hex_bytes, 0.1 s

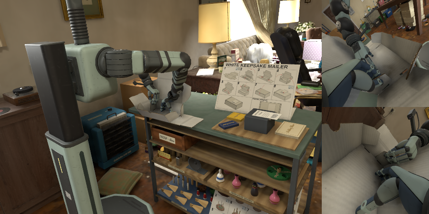R -10 552 1388, -1 100 3, -61 -3 79, 81, tips 13 -14 102, 17 87 105, 2 94 103, -10 90 103. L -97 509 1459, -13 98 -15, -79 -1 61, 0, tips 13 -32 104, 19 -42 104, 5 -42 105, -10 -41 103. Base. Camera 1283, -3 35 94, 100 9 0

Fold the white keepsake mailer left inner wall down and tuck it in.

8008008008008008000B18008008008008008008008008008008008008057F980680A730805FFF800800800800800800800800800800800800800800800
